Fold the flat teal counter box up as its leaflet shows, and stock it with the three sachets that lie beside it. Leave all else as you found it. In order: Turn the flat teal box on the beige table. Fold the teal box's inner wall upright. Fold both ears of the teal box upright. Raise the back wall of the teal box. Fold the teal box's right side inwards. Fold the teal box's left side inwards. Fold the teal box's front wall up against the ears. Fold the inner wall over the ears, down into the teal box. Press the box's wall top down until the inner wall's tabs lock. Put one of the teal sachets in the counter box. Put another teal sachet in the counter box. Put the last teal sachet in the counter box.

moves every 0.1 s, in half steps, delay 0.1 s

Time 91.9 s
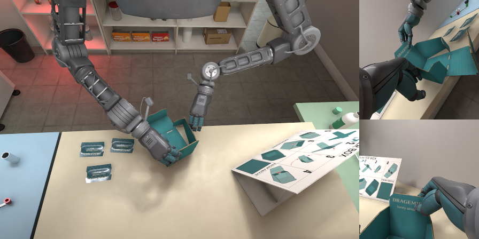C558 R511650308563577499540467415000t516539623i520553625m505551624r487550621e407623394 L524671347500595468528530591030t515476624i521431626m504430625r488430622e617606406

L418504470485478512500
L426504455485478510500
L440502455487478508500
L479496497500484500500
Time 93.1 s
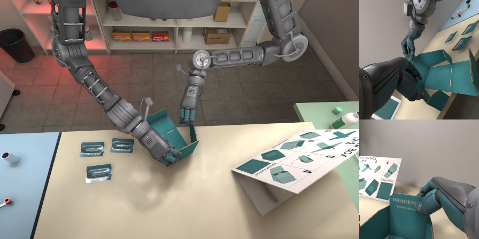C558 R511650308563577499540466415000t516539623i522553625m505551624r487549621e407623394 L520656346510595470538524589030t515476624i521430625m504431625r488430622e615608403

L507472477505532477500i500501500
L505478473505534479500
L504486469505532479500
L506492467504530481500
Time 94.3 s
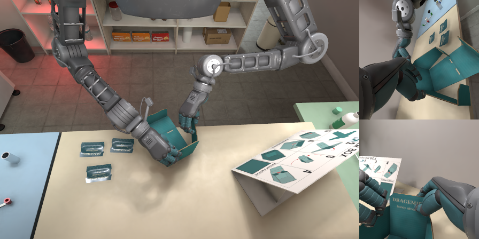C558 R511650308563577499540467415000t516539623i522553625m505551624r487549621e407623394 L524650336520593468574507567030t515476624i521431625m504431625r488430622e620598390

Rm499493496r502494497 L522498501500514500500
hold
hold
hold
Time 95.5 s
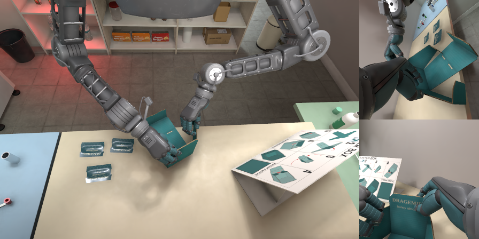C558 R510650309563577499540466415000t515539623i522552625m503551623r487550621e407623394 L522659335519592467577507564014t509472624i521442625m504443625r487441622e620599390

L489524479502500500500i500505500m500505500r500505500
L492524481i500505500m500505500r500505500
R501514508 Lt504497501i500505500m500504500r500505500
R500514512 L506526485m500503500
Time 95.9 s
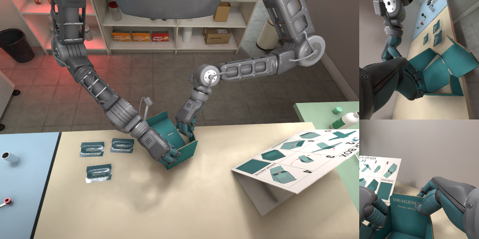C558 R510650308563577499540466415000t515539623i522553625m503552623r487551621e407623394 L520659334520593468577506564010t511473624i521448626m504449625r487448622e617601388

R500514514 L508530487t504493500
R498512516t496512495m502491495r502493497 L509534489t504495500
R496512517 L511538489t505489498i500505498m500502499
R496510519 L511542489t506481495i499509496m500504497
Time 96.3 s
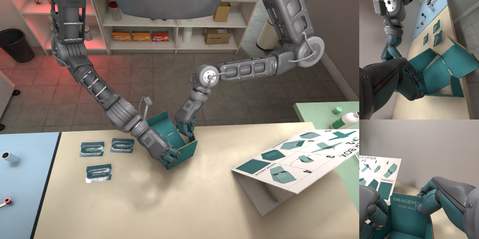C558 R509650309563578498540466415000t515541623i522554625m504552624r487551621e406623395 L519659334520593468577505564007t509473623i521452624m504451625r487449622e616602387

L511544489t508474493i499511495m501506497
Rt496510496i498486494 L511544489
Rt502516494i498488496m500495499r500498499 Lt509478495
R496500501500500500500 L496500501500500500500
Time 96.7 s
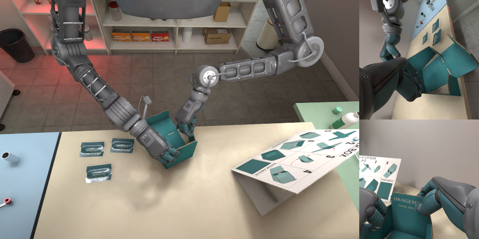C558 R509650309563578498540466415000t516542622i521555626m504553625r487552622e406623396 L520660335521592468577505564000t507465621i520461620m505454623r487448622e616602388

Lr501503499
Rt501514494i499486494m500493497r501496498 Lr501505498
R502500502 Lt507485495i499503499m500505497
Lm500505498
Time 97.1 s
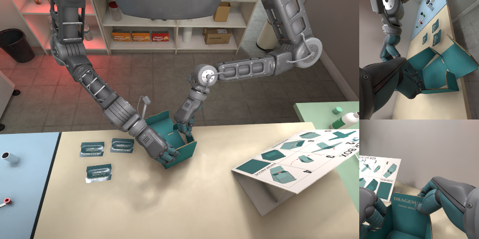C558 R509650309563578498540465415000t516541623i521554626m504552625r487551621e406623395 L519659335521592468577505564000t510462622i520459621m505452624r488447622e616603388

Rt500516493i499488495m500495497r501498499 L502504498t507485495
L504500498t507493498i501494502m499497500r500497499
L504496498t506506502i501482504m499486501r499486501
L504492498t505514503i501471505m500482501r499484500
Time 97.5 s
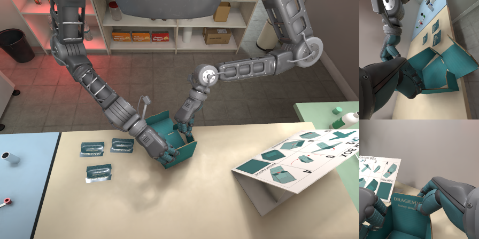C558 R509650309563578498540465415000t516541623i522554626m503552625r488551621e406623395 L520659334521592468577505564004t513464622i521448625m504443625r487438623e616602388

L504492501t504516503i501481502m500487500r500489499
Lt502513501i500488500m500490500r501494499
L504500501t501504500
L505502495500502502500
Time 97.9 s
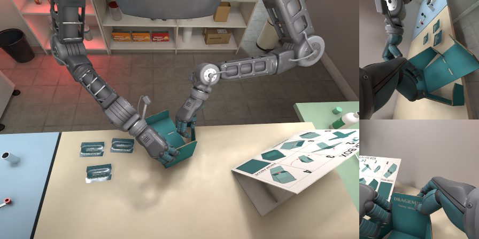C558 R509650309563578498540466415000t516541623i522554626m503552625r488551621e406623396 L520658335521593468577505564033t516479624i521431626m504431625r488430622e617601388

L511504489500504502500t499498500
Rt499515494m501494497r500499500 L512506484498506502500
L512506484498506502500
L510506485498506502500
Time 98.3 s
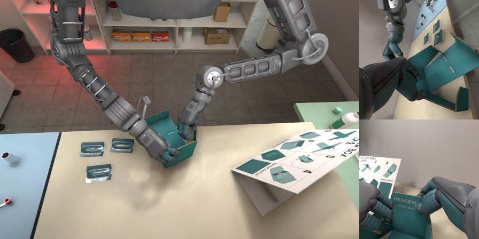C558 R509650309563578498540466415000t516540623i522554626m504552625r488551622e406623396 L522659332518593467579507561032t515477624i521430626m504430625r488429622e619599388

L510506485500506502500
hold
L502502498500502500500
hold
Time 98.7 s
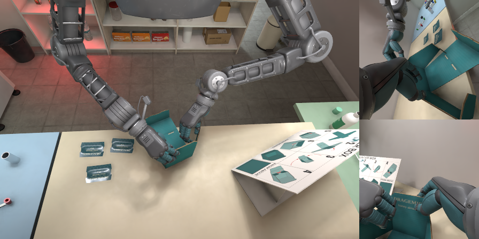C558 R509650309563578498540466415000t516540623i522554626m504552625r488551622e406623396 L524660330517593466581507559032t515477624i521430626m504430625r488429622e621597388

hold
R505510491t498516494i498489495r500498499 L494482503500504500500t500507500i500493500m500493500r500493500
R506516487 L493462505500508498500t500509500i500491500m500491500r500491500
R507516489 L501458508500514498500
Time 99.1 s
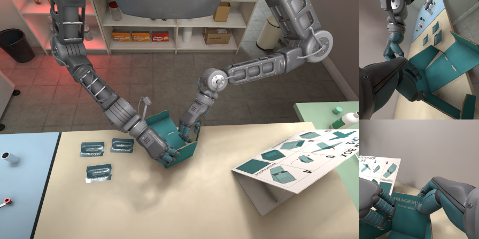C558 R510650307563577498539465415000t516541623i521555625m504552625r488551621e406623394 L523656330516593466582507557043t515482624i521424626m504424625r488424622e621596387

L514468512500520500500
R498514502t497514493i499486494m501493496 L522482517500520500500
L524492515500516500500
L516498512500510500500
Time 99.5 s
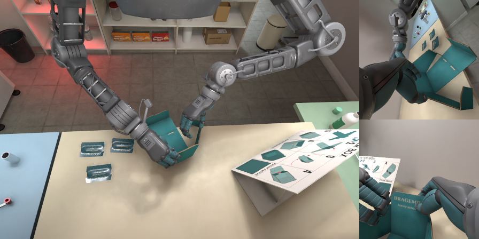C558 R510651307564577498539465415000t516541622i520555625m505552624r488551621e407623393 L527651333512592463589507545049t515485624i521421626m504421625r488421622e627589389

hold
Rt496514495m500494497r500499500
hold
L502502502502498502500t500494500i500506500m500505500r500505500
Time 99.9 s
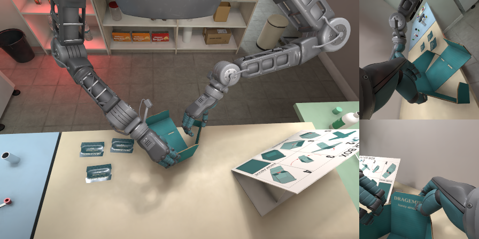C558 R510651307564577498539465415000t516542622i520555625m504552624r488551622e407623393 L527651334511592463590507544049t515485624i521421626m504421625r488421622e628588390

R497516504 L524504511503488506500
R497518504 L547504520503478510500t500494500i500507500m500505500r500505500
R499518504 L560506529505470511500t500496500i500505500m500505500r500505500
L560510527506468513500t500496500m500505500r500505500
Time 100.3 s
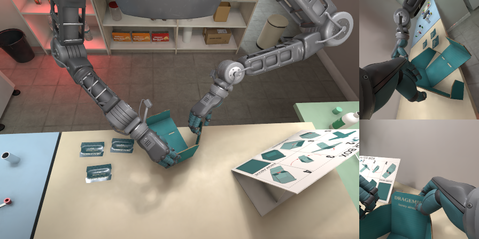C558 R510651307564577497539465415000t516542622i520556625m504553624r488551622e407623393 L536652338510594468581511558034t515478625i521430626m504428625r488428622e632584397

Rt495513494m500493496r500498499 L551520524506468513500t500495499i500504499m500502500e519472542
L541532519503468512500t500498500i500501500m500501500
L524548511505468511500
L513560504506468513500i500499500
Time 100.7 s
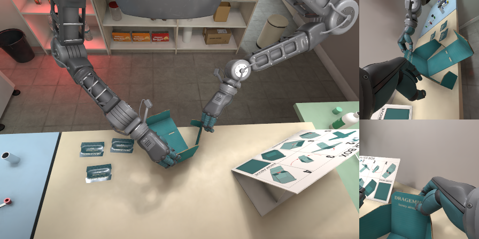C558 R510651307564577497539465415000t516542622i519555625m504553624r487551621e407623393 L543658341509596473566515573030t515475624i521431626m504430625r488430622e634581405

Rt494512495 L504566501506468513500
L499562504503470512500
L474540515500474512500
L451516526495480511500
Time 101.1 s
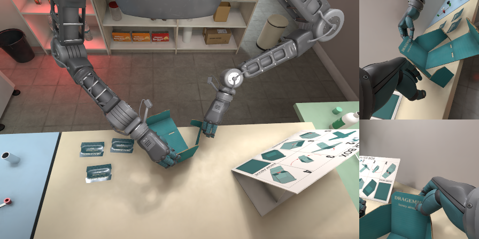C558 R510651307564577497539465415000t515542622i519555625m504553624r487551621e407623393 L542670342505597477548518586030t515476625i521431625m504430625r488430622e629591408

L433504531491482511500e461556513
L430502523489482511500
L429502511489482511500
L428502503491482509500
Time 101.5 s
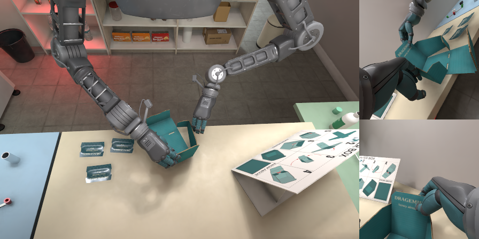C558 R510651307564577497539465415000t515542622i519555625m504553624r487551621e407623393 L527671346500595470533529590030t515476625i521431625m504430625r488430622e620603410

L429502493489482509500
Rt493512495 L431502485489482509500
L436502474489482507500e429554495
L439502465489480507500e428548489
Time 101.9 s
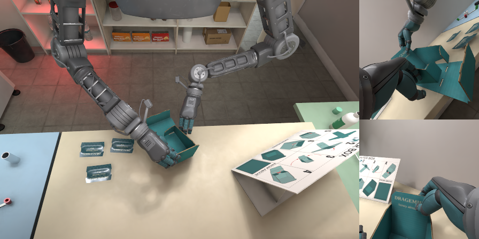C558 R510651307564577497539465415000t515542622i519555625m504553624r487551621e407623393 L513671341499593462519537591030t515476625i521431625m504430625r488430622e606615411

L444502457487480508500i501499500
L456502459489484507500
L497500492498498502500
L538496531509514495500i500499500
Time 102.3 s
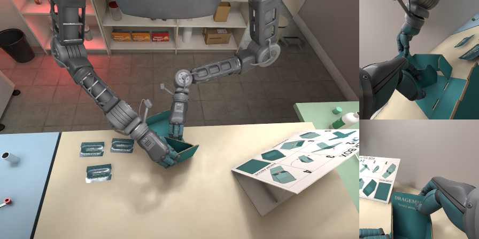C558 R510651307564577497539465415000t515542622i519555625m504553624r487551621e407623393 L508671336498591458512542590030t515476625i522431625m504431625r488430622e596621410

L567480552515522490500
L566462546515524490500e593438502
L556450529511524489500e582438492
L544446513508524487500i499500500e566442483
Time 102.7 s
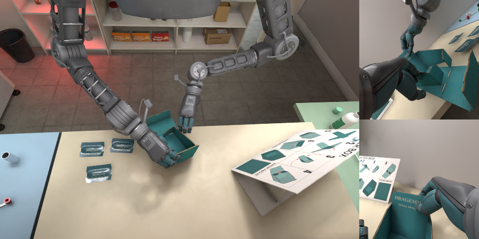C558 R510651307564577497539465415000t515542622i519555625m504553624r487551621e407623393 L520664344499594466528533590030t515476625i521431625m504430625r488430622e613609411

L529454502504526485500e548454480
L515466494502530486500e535462475
L507476491500532484500e529468472
L507474489500532484500
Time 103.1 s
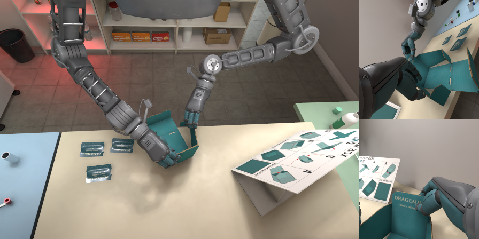C558 R510651307564577497539465415000t515542622i519555625m504553624r487551621e407623393 L524656343503594467551526582030t515476625i520431625m504430625r488430622e622601406

L507476489500532482500i501500500
Rm501492496r500499500 L504476487500532484500
L504480483500532484500
L504482481500532484500
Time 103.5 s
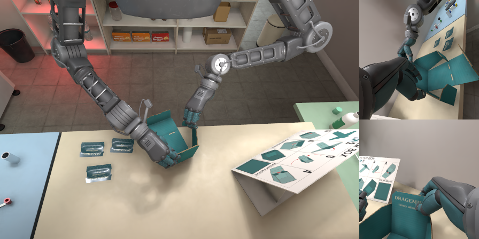C558 R510651307564577497539465415000t515542622i519555625m504553624r487551622e407623393 L525652340507594466569520569030t515476625i521431625m504430625r488430622e626595400

L501490478502534482500
L501496476502532484500
L501498474500532484500
L501500478500528486500
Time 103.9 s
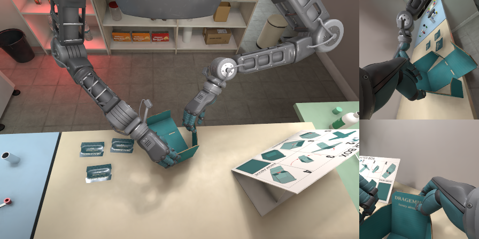C558 R510651307564577497539465415000t515542622i519555625m504553624r487551622e407623393 L526650334511593464587509549030t515476625i521431625m504430625r488430622e627590392

L500500486501518490500
L497500494
L498500502500502500500
hold
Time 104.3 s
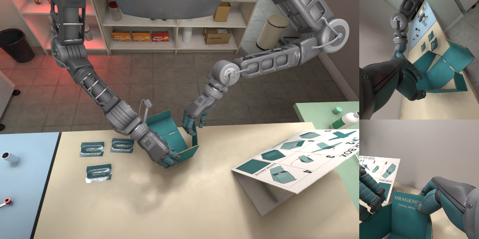C558 R510651307564577497539465415000t515542622i519555625m504553624r487551622e407623393 L526650333511592463590507544030t515476625i521431625m504430625r488430622e627589389

hold
L504520499500502500500
L508538497500504500500
L506550499500504500500
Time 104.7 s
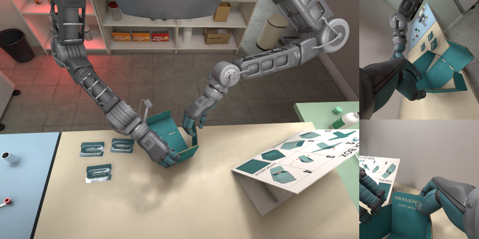C558 R510651307564577497539465415000t515542622i519555625m504553624r487551622e407623393 L527654332511592463590507542030t515476625i521431625m504430625r488430622e627589390

L500548500
L492538499500498500500e487518494
L487524494500492500500
L480512488500486500500
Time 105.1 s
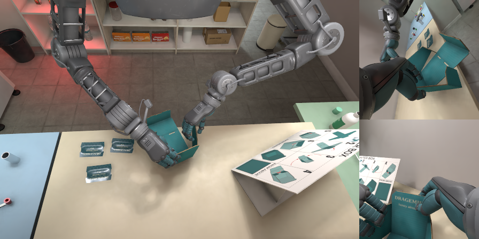C558 R510651306564577497539465415000t515542622i519555625m504553624r487551622e407623393 L526661331511592463590507544030t515476625i521431625m504430625r488430622e625592389

L476504489500482500500
L478500489500482500500
L483498490500484500500
hold
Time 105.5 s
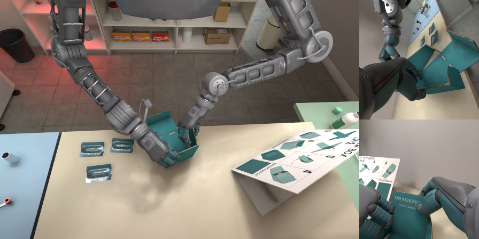C558 R510651306564577497539465415000t515542622i519555625m504553624r487551622e407623393 L522661329516592465583507555030t515476625i521431625m504430625r488430622e620599388

hold
hold
L498500502
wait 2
R495516509 L498502500500498500500t500499500i500504500m500505500r500505500
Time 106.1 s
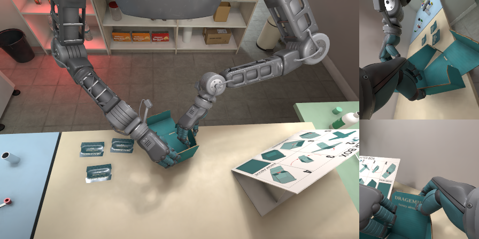C558 R510651307564577497539465415000t515542622i519555625m504553624r487551622e407623393 L522661329516592465583507555030t515476625i521431625m504431625r488431622e619599388

R494516513 L498502500500496500500
R492514515 L498502500i500504500m500505500r500505500
R494514513i501486495r501498499 Li500504500m500505500r500505500
R494514513 Li500504500m500505500r500505500
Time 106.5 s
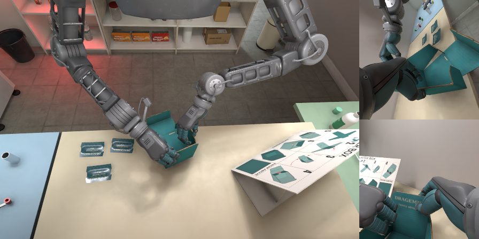C558 R509651308564577497539465415000t515542622i520555625m504553624r487551622e406623395 L521662328517592465582507557025t515476625i521436625m504437625r488437622e618600388

R494514513 Li500505500m500505500r500505500
Ri499488495 Li500505500m500505500r500505500
Li500505500m500505500r500505500
R499512504 L500502500i500505500m500505500r500505500
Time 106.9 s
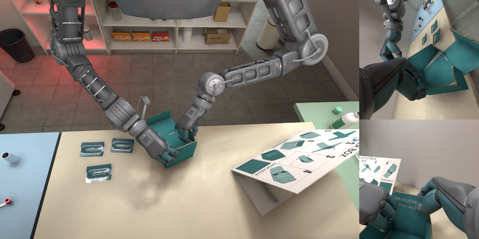C558 R508651309564577497539465415000t515541623i522555626m504553624r488551622e405623396 L521662328517592465582507557018t515476625i521442625m504443626r488443622e618600388

Li500505500m500506500r500505500
L500506502i500505500r500504500
L500508502t500495500i500502500m500501500r500505500
L500512502t501487497i499503498m500501498r500502499
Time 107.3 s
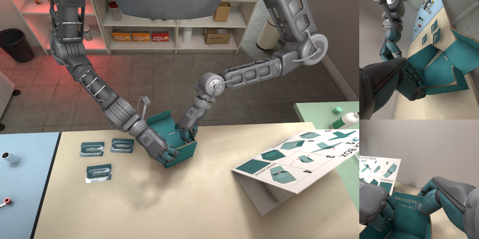C558 R508650309564577497539465415000t515541623i522555625m504553624r488551622e405623396 L521662328517592465582507557012t515475625i521447626m504449626r487448623e618600388

L500512502t502480494i499507496m500503497r500504498
L500514502t503477492i499509495m501504497r501505498
L502512502t502482494i500506497r501505498
Lm500505498r501507497
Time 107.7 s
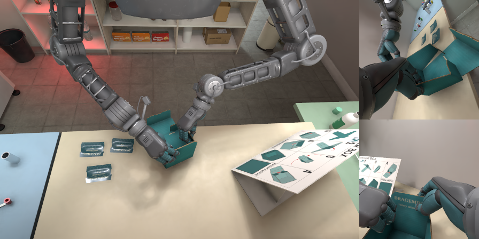C558 R508650309564577497539465415000t515541623i522555625m504553624r488551622e405623396 L521663328516592465582507556000t515466622i521453622m505449624r487446623e618601388

Li499504499m500506498
Li499505499
hold
Rt495509496i499492497m501494497r500498499 Li500505498
R500508502t498503499i499497499m500498499r500499500 L506512503t502484495
R500502500t500499500i500501500m500501500r500501500 L506514503
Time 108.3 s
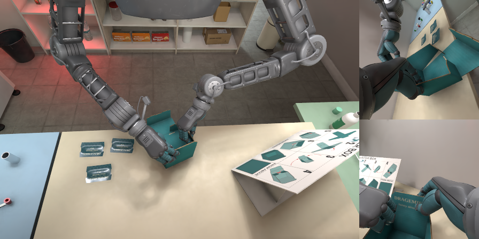C558 R508651309564577497539465415000t516541623i522555626m505553624r487551622e405623396 L521663328516592465582507556000t515466623i520454623m504450624r486447622e618601388

R502500500t499497500i500503500m499503500r500503500
R500498500t499495500i501505500m500505500r500505500
R496484497t499481501i500517500m500517501r500517500
R487468494t499474501i499519500m500522501r500523500
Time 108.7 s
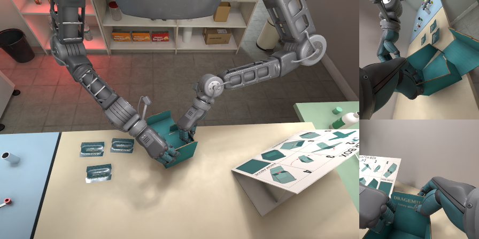C558 R509650309563578498540465415008t515536623i522560626m504558624r487556622e405623395 L521664328516592465582507556000t514466623i521454623m504451624r486447622e618601388

R475458491t500482501i499516500r500517500
R463456491m500509500r500511500
R440466489r500506500
R425480497498500500500m500502500
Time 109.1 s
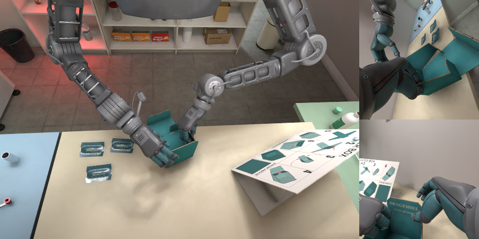C558 R501641307563578498539465415049t515515624i522579626m504578625r487578622e398619394 L521664328516592465582507556000t514466623i521454623m504451624r486447622e618601388

R436498538490504503500
R464508583482506504500
R486516613478506505500 L506514503
R489516616476508505500
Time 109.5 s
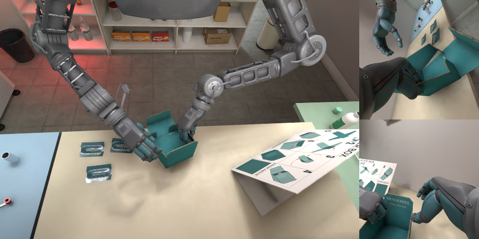C558 R491642320561579487538458418050t515515624i522579626m504580625r487580622e390613410 L521664328516592465582507556000t514466623i521454623m504451624r487448622e618601388

R490518614474508505500
R494524614474508505500
R498526613474508505500 Lt504484495i499505497
R498530611476508505500
